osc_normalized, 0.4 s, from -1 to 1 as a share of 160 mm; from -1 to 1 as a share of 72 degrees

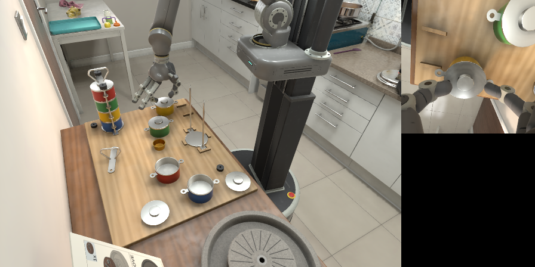R 491 -68 89, 5 1 -100, 91 40 4, 54, tips 0 -39 162, 30 123 158, 0 38 166, -30 123 157. Base. Camera 569 918 701, -19 -74 -64, -97 24 1

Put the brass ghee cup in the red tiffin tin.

[0.115, 0.368, 0.248, 0.055, -0.101, -0.130, 0.26, 0.000, 0.000, 0.000, 0.000, 0.000, 0.000, 0.000, 0.000, 0.000, 0.000, 0.006, 0.000, 0.000, 0.000, 0.000]
